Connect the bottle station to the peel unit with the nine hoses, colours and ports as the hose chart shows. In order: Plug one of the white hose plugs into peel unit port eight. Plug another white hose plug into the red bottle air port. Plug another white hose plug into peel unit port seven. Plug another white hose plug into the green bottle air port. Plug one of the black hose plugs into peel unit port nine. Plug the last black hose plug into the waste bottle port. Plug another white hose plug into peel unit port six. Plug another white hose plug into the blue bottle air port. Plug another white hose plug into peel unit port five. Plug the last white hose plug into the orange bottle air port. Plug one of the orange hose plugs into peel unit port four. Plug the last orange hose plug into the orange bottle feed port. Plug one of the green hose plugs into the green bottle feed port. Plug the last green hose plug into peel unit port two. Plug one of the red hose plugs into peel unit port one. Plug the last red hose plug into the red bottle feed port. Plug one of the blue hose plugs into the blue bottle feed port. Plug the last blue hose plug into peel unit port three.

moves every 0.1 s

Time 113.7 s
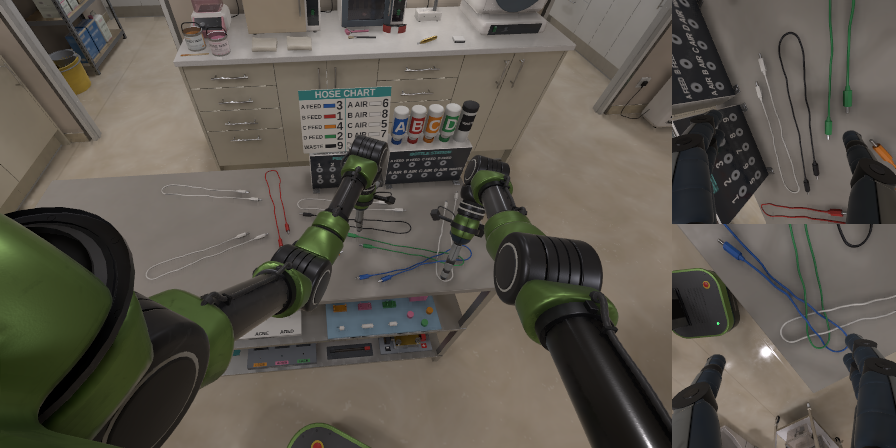C552 R577685368500600500543500590126t500425646i512574647m488574647e570599303 L524684410520588543463548420126t500575645i512426647m488426647e482635321 E525552

R499498495 L500499498
hold
hold
L500499499
R500498496
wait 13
R501499496501500501500t500501500i500499500m500499500 L497499499501501499500t500499500i500501500m500501500
R510507498506500505500t500509500i500491500m500491500e510519490 L484499502505503497500t500491500i500509500m500509500
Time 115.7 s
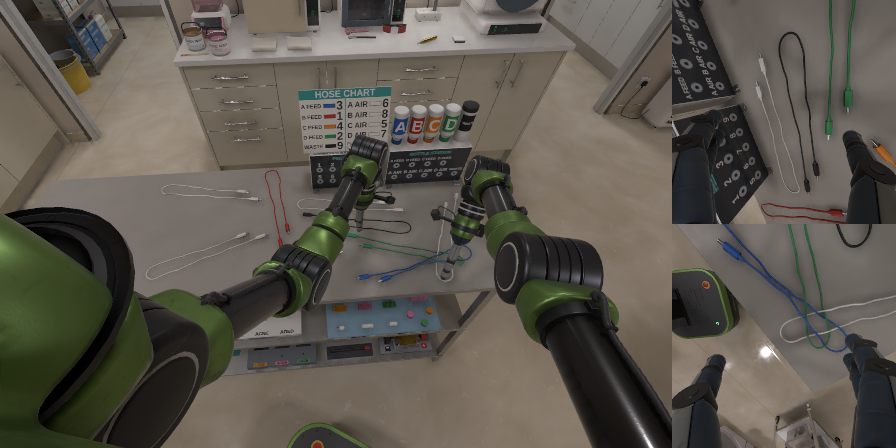C552 R577685368500600500543500590126t500425646i512573647m488573647e570599303 L524684410521588543462548421126t500575645i512426647m488426647e482635321 E525552

R522516499512500510500t500512500i500488500m500488500e519533483 L467499504511507494500t500488500i500512500m500512500
R536524498518498513500t500511500i500489500m500489500e528547471 L450495501516512493500t500489500i500511500m500511500
R546524497524496514500t500510499i500490499m500490499e532546467 L440488495519516493500t500489500i500511500m500511500
R556521492528492512500t500511500i500489500m500489500e533549458 L435480487519519496500t500489500i500511500m500511500
R563514485531489508500t500511500i500489500m500489500e531548453 L434475481518519499500t500489500i500511500m500511500
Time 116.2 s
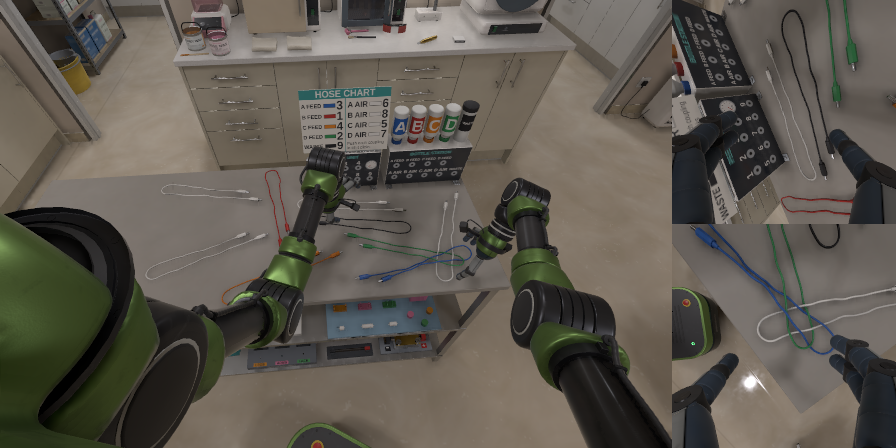C552 R592694369482595526540483590097t500442646i512556647m488556647e581618290 L504681410538574555455567441097t500558646i512443647m488443647e468648308 E525552

R565506475530485502500t500512500i500488500m500488500e524549448 L435473477516517503500t500489500i500511500m500511500
R562498466528483497500t500511497i500489496m500489496 L436472476515514506500t500489498i500511497m500511497
R555490457524481491500t500511493i500489492m500489492 L436473476513512510500t500489494i500511493m500511493
R549484450520480487500t500512487i500487486m500487486 L435473477512509513500t500488488i500512487m500512487
R542479444517481484500t500512486i500488487m500488487 L435474479512508515500t500488485i500512486m500512486
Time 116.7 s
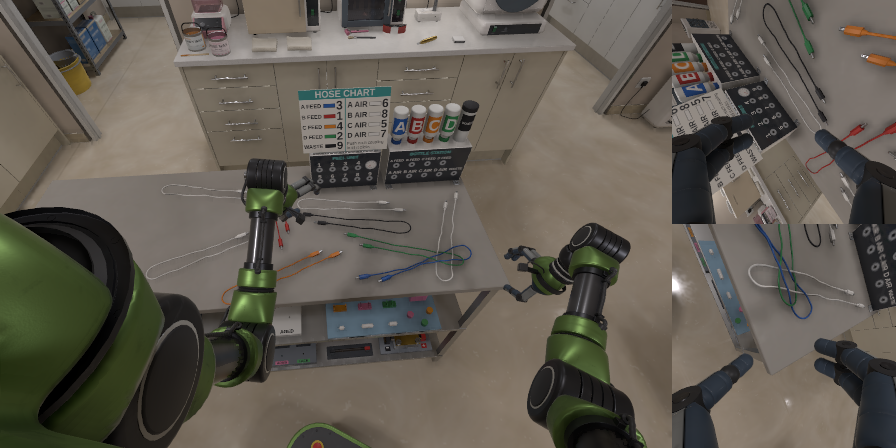C552 R616693358474580554518449584064t500458641i512540642m488540642e588639267 L478670402545566561440572466065t500542642i512460642m488460642e457655293 E525552

R536476441514483483500t500511490i500489491m500489491 L434474480512506517500t500489489i500511490m500511490
R531473439511485482500t500511495i500490496m500490496 L435474480511506519500t500489494i500511495m500511495
R528471439509487481500t500510499i500494499m500494499 L435474479510506521500t500490498i500510499m500510499
R528470439508489480500t500505500i500495500m500495500 L435474479509506524500t500498498i500504499m500504499
R528469440508491479500t500501500i500499500m500499500 L435474479508506526500t500492495i500508497m500508497
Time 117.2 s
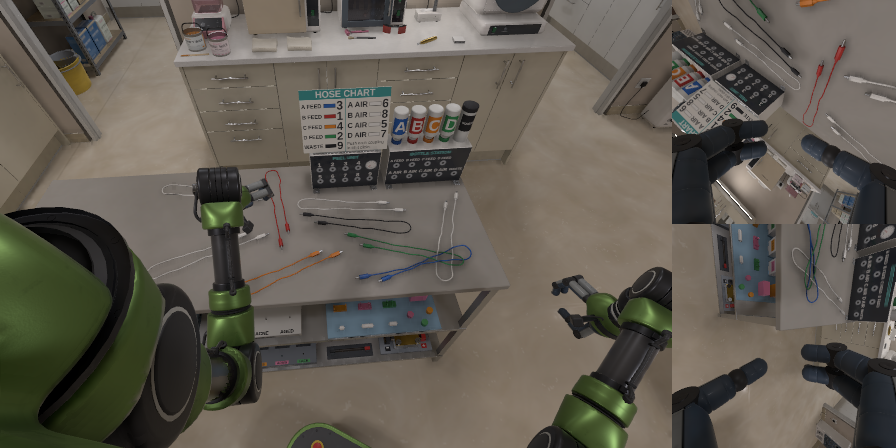C552 R633681330482575564480434572031t500476630i512524631m488524631e583651246 L447657392532566568417554487031t500525629i512477630m488477630e452658285 E525552

R529468441507493478500t500505497i500495498m500495498 L436473478507506528500t500498499i500502499m500502499
R530468442506495477500t500502500i500498500m500498500 L438473477505506529500t500490497i500507498m500507498
R531469443503496476500t500506498i500496499m500496499 L441474477503506529500t500501503i500499502m500499502
R532470443501497475500t500499501i500501501m500501501 L445476478501505529500t500497500i500503500m500503500
R533470443499499475500t500499501i500500501m500500501 L452478480499504526500t500503503i500497502m500497502
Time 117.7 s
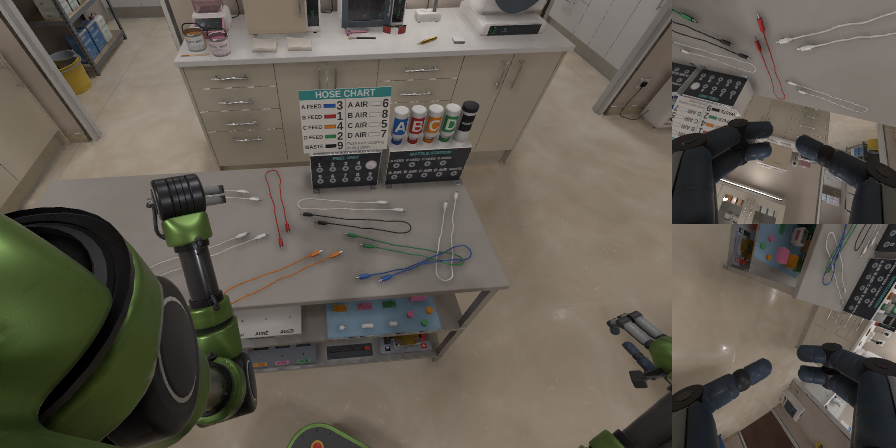C552 R648667305502573569451441564023t500480628i512521630m488521630e576656233 L419646383510570571401515499022t500520628i512481630m488481630e451659280 E525552

R533470443497500475500 L461482483498503522500
R532470443494501475500 L475488488499502514500
R531470442492502475500
R529470441489503476500 L496499498500500503500
R526470441488503477500
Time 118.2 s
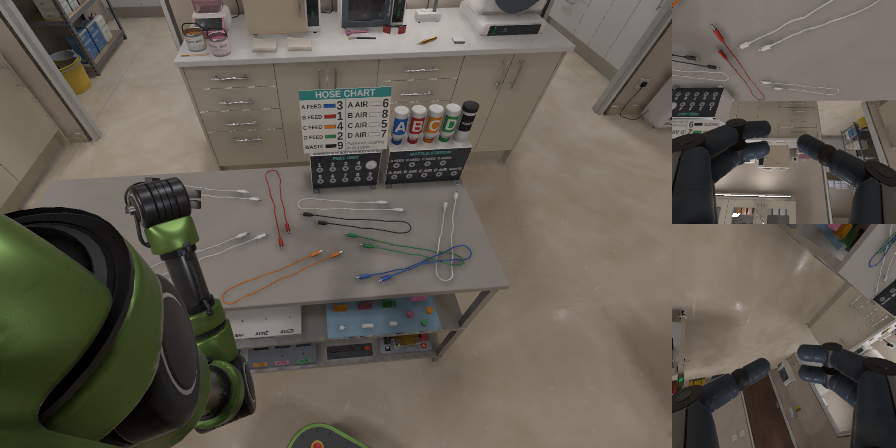C552 R661655282527573563435465568026t500478630i512521631m488521631e572658226 L409641378498572569400495502025t500522630i512479631m488479631e450659279 E525552

R523472443486504479500
R519474446486504482500 L500499499
R516476452487505484500 L500499499
R512479459489504487500
R507487473492503492500
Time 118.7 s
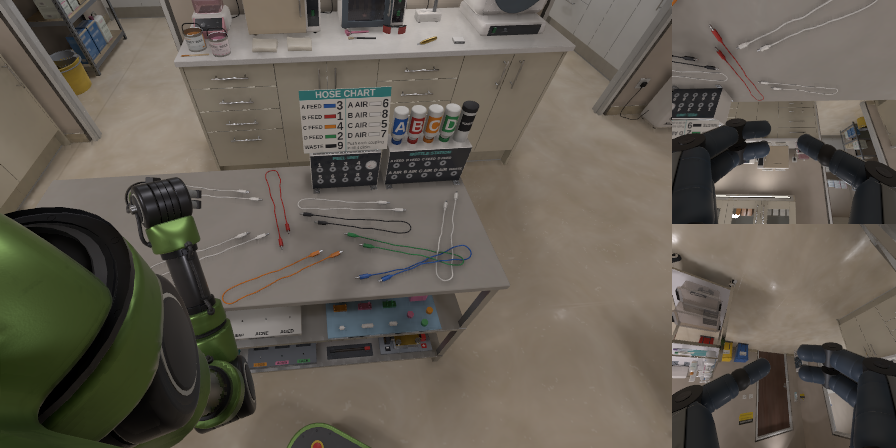C552 R671643256552572545434501575026t500478630i512521631m488521631e569659223 L409641378497572569400494502025t500522630i512479631m488479631e450659279 E525552

R503493487496502496500
hold
hold
hold
hold
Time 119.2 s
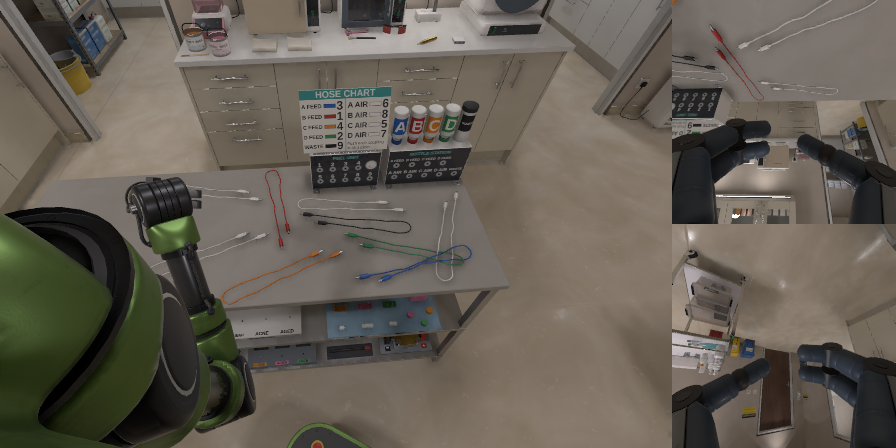C552 R672641253555572542436506576026t500478630i512521631m488521631e569659222 L409641379497572569400494502025t500522630i512479631m488479631e450659279 E525552

hold
R499499498 L499499498
L499499498
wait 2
E498500
E481502
E452505
E423508
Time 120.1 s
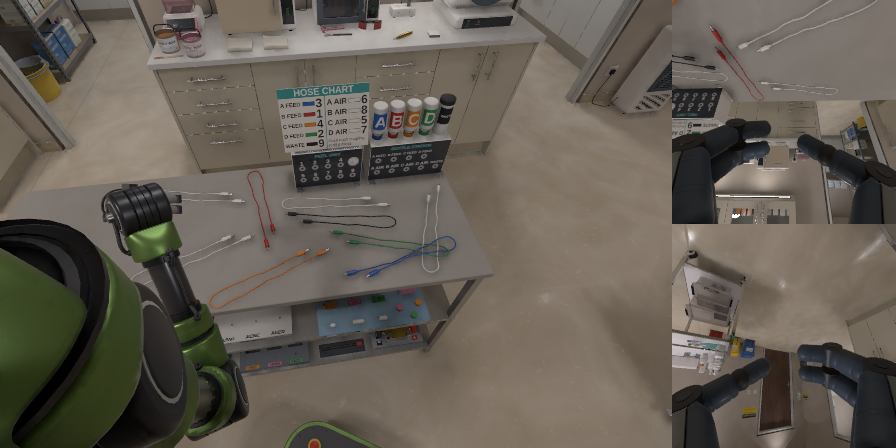C552 R670641264553572545431506572026t500478630i512521631m488521631e569659227 L399641372493572569400494495025t500522630i512479631m488479631e447659275 E522552

E409509
E418509
R500500498 E446506
hold
hold
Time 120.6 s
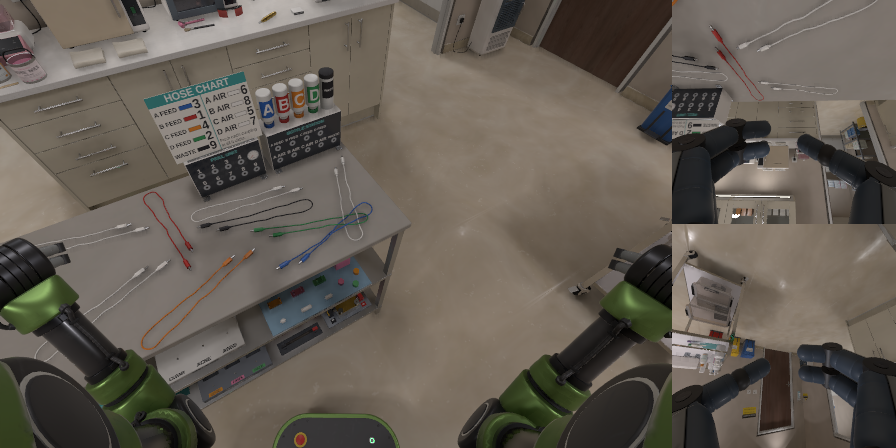C555 R647640324533572561409506542026t500478630i512521631m488521631e566658253 L354640326468572562409494459025t500522630i512479631m488479631e434658253 E500554

R500499499
hold
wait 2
B501499501
B505496506
B514491516
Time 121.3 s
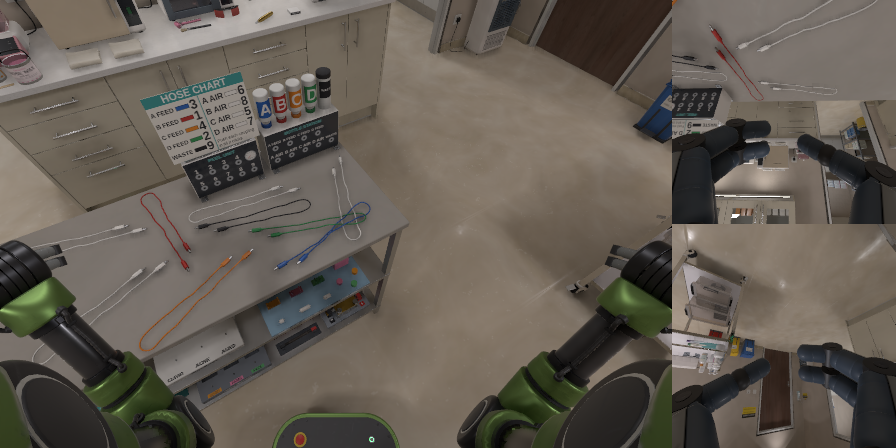C555 R646640325532572561409506541026t500478630i512521631m488521631e566658254 L354640326468572561409494459025t500522630i512479631m488479631e435658254 E500554

B524485527
L502500503500500500500 B533479537
B541474546
B549470554
B554468560
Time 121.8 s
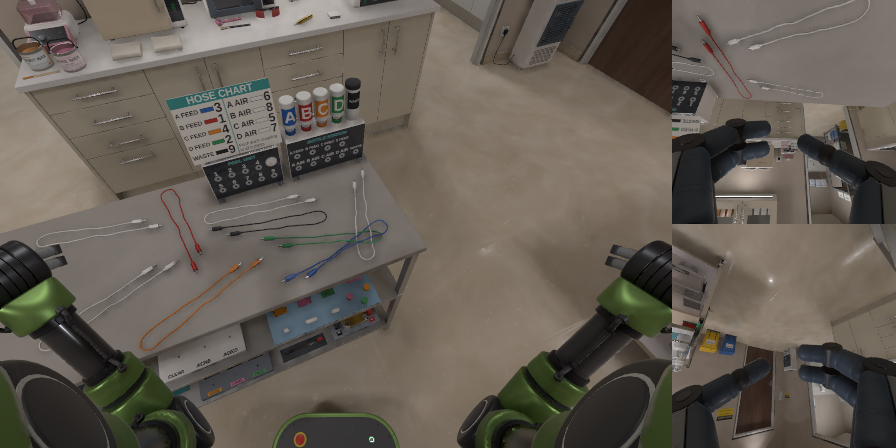C555 R646640325532572562409506541026t500478630i512521631m488521631e566658254 L354640326468572562409495459025t500522630i512479631m488479631e434658254 E500554

B557466564
B558465565
B558465565
B556467563
B553468559
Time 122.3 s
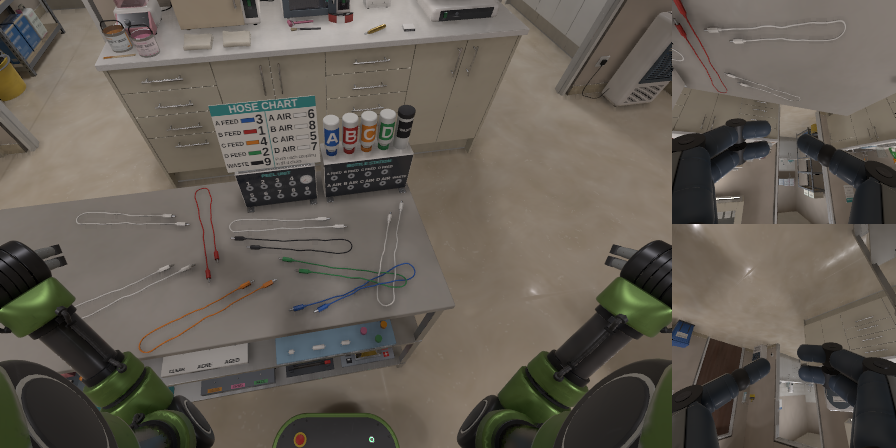C555 R646640325532572561409506541026t500478630i512521631m488521631e566658257 L354640325468572562409494459025t500522630i512479631m488479631e435658254 E500554

B547471553
B540475546
B532480537
B523485526
B513491515
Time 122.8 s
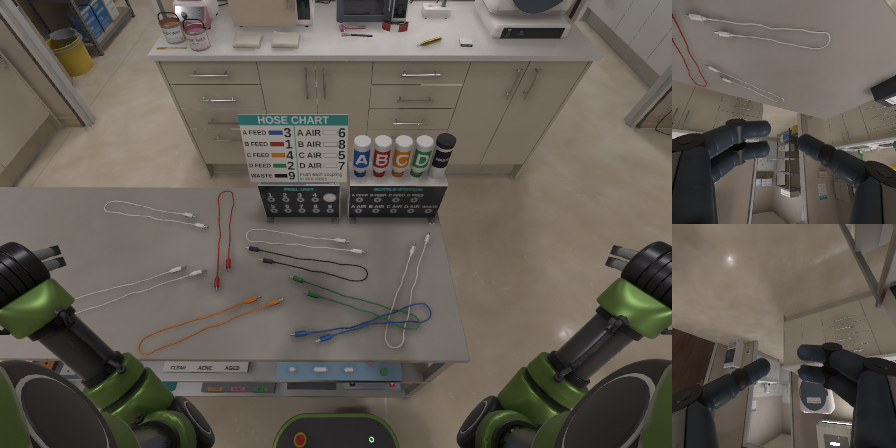C555 R646640324532572561409506541026t500478630i512521631m488521631e565658251 L353640324468572561409494459025t500522630i512479631m488479631e433658251 E500554

hold
hold
hold
hold
hold
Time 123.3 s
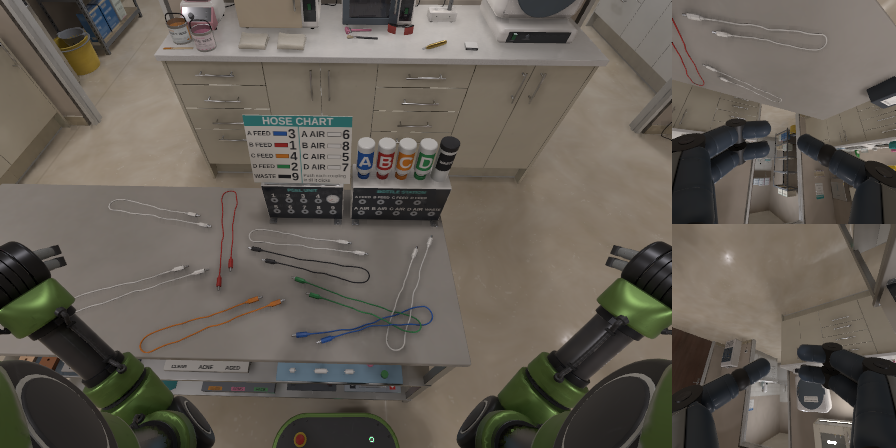C555 R646640325532572562409506541026t500478630i512521631m488521631e566658254 L354640325468572562409495459025t500522630i512479631m488479631e435658254 E500554

hold
hold
hold
L500499497
hold
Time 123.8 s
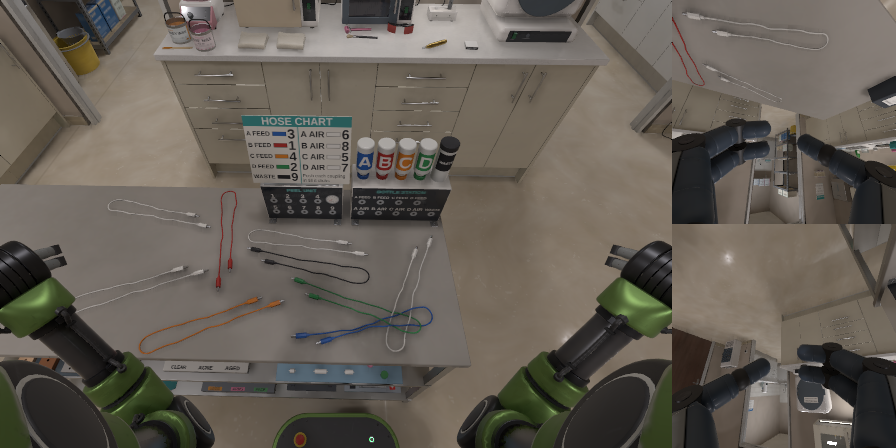C555 R646640325532572561409506541026t500478630i512521631m488521631e566658253 L354640325468572562409494459025t500522630i512479631m488479631e434658253 E500554

hold
hold
R500501499 L500501499
R500504499e500505500 L500504499e500505500
R500511498e500512500 L500511498e500512500
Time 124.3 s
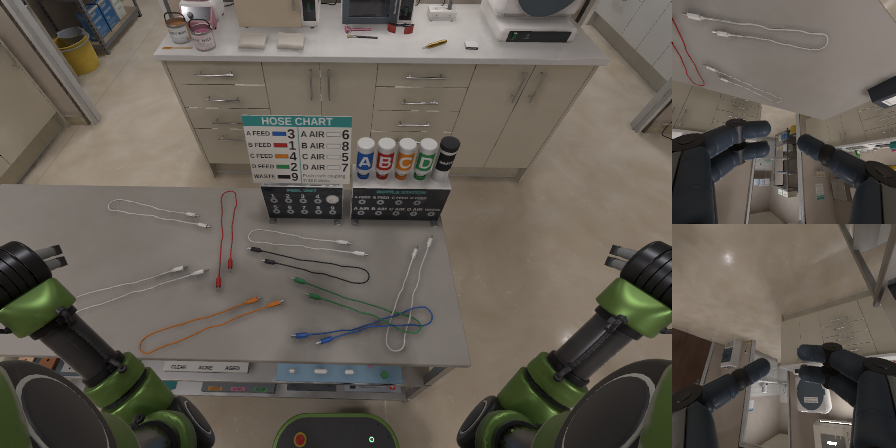C555 R646640325532572561409506541026t500478630i512521631m488521631e566658253 L354641325468572562409494459025t500522630i512479631m488479631e434658253 E500554

R500518498e501520501 L500518499e499520501
R500525499e499525499 L500525499e501525499
R500531500e497526497 L500531499e503526497
R500531500e497526497 L500531499e503526497
R500528499e498526499 L500528499e502526499
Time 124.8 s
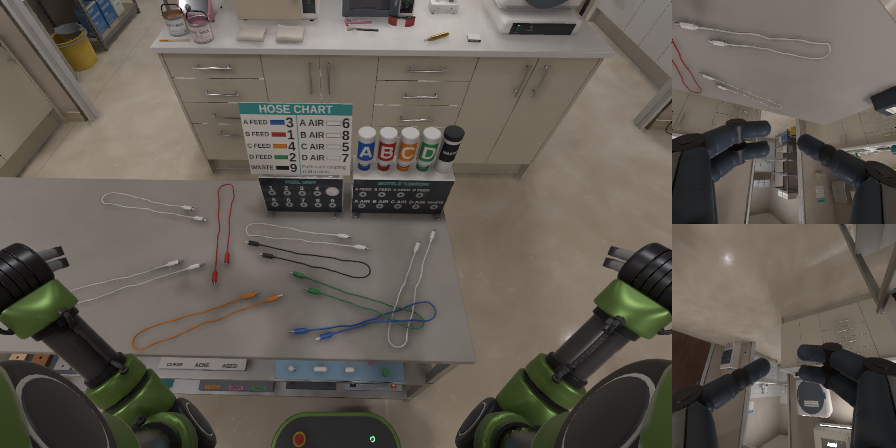C555 R646642325532572561409506541026t500478630i512521631m488521631e565658252 L354642325468572562409495459025t500522630i512479631m488479631e435658252 E500554

R500525498e500526500 L500525499e500526500
R500525498e500526500 L500525499e500526500
R500525499e500526500 L500524499e500526500
R500525499e501525501 L500524499e499525501
R500524499e501525501 L500524499e499525501
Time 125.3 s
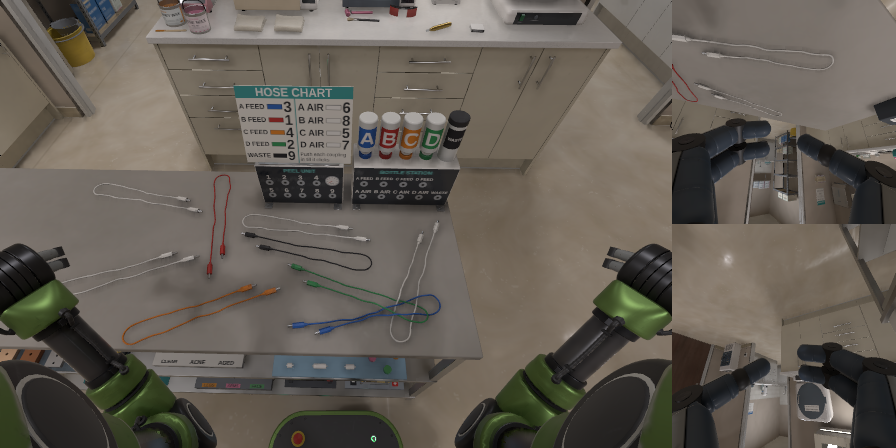C555 R646642325532572561409506541026t500478630i512521631m488521631e565658252 L354642325468572562409495459025t500522630i512479631m488479631e435658252 E500554

R500524499e501525501 L500524499e500525500
R500523499e501525501 L500524498e500525500
R500524499e500525501 L500524498e500525500
R500523499e501525501 L500523499e499525501
R500520499e503525503 L500520499e497525503
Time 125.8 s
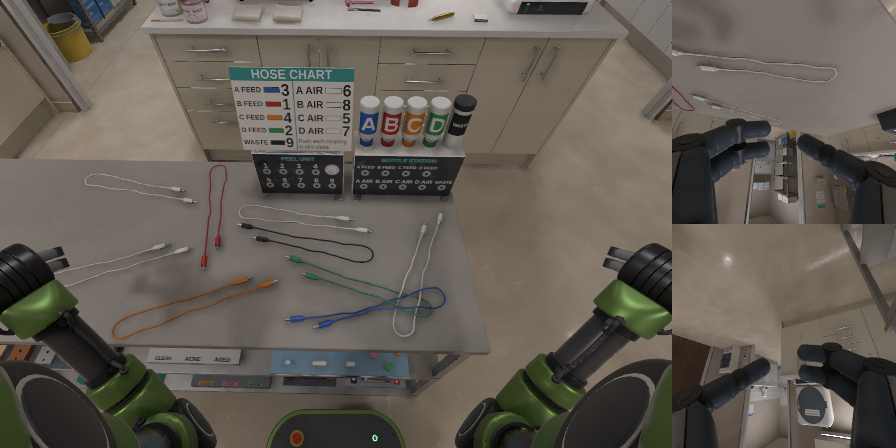C555 R646642325532572561409506541026t500478630i512521631m488521631e565658252 L354642325468572562409495459025t500522630i512479631m488479631e435658252 E500554

R500513499e504519504 L500513499e496519504
L500506499
hold
hold
hold
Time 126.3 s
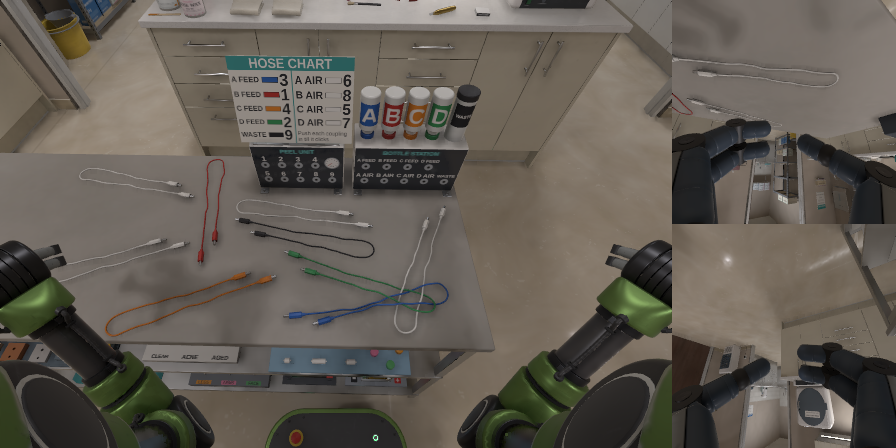C555 R646640325532572561409506541026t500478630i512521631m488521631e566658253 L354640325468572562409494459025t500522630i512479631m488479631e434658253 E500554

hold
hold
L514502505498506499500
L530505512496513498500
L548507519494520498500
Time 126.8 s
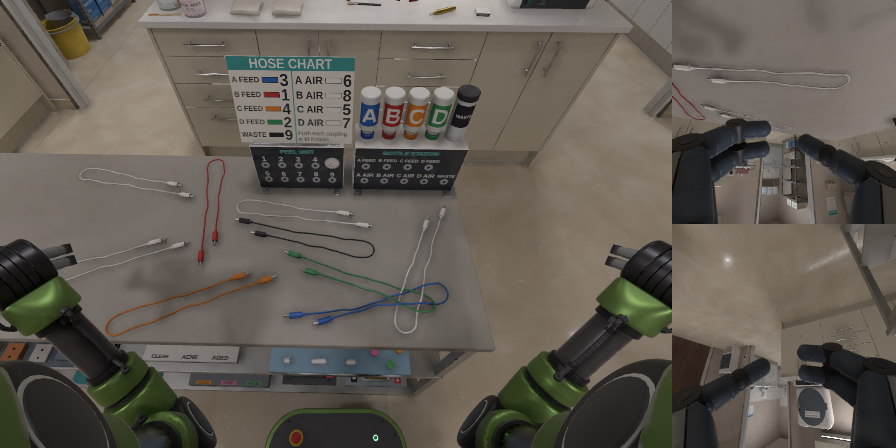C555 R646640325532572561409506541026t500478630i512521631m488521631e566658253 L360641328474574562406495467025t500522630i512479631m488479631e435658253 E500554

L557509523493524498500
L564510525493527498500
L566510527492528498500
R500500499 L568510527491529498500
L568511528491529499500
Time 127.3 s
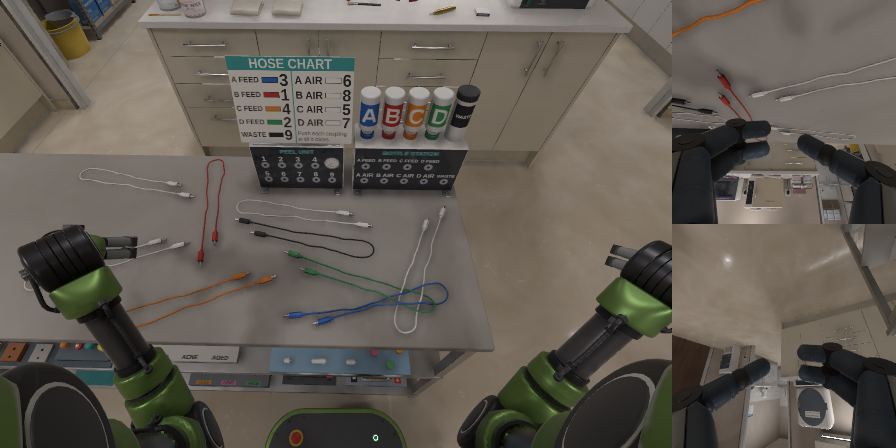C555 R646640325532572561409506541026t500478630i512521631m488521631e566658253 L386645338498581558400495503025t500522630i512479631m488479631e439659251 E500554

L568511528491529500500
L568511528492529501500
L569510529492529501500
L569510529492529502500
L569510529492529503500
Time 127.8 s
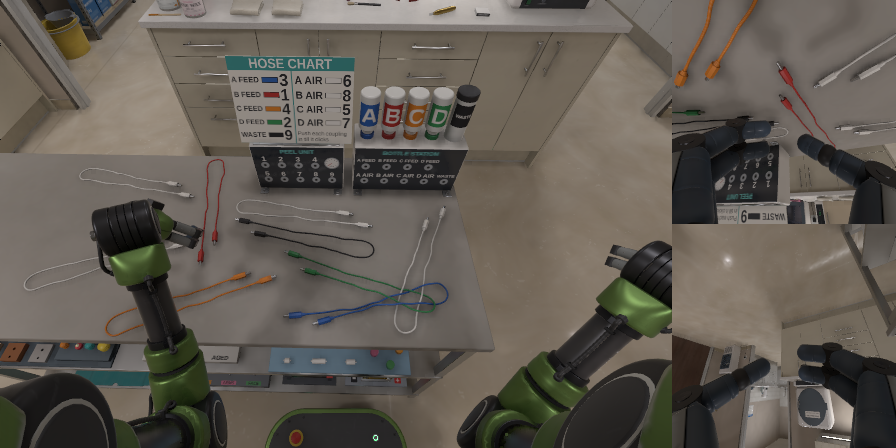C555 R646640325532572561409506541026t500478630i512521631m488521631e566658253 L419651352519589541413496549025t500522630i512479631m488479631e441658256 E500554

L569511529492530504500
L569510529493530504500
L570510529493529505500
L570510529494529505500
L570511529495529506500
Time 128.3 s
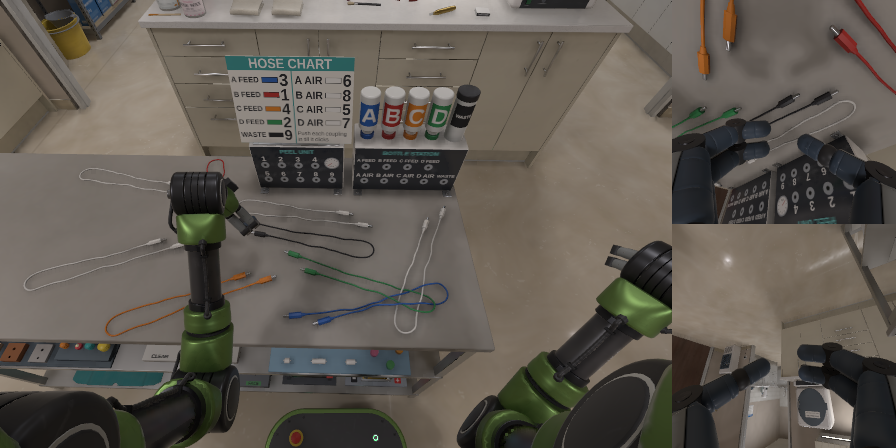C555 R646640325532572561409506541026t500478630i512521631m488521631e566658253 L450656364525595520443498582025t500522630i512479631m488479631e444656268 E500554

L570510529496529506500
L570510529496529507500
L570510529497529508500
L570510529497529508500
L567510527498528508500
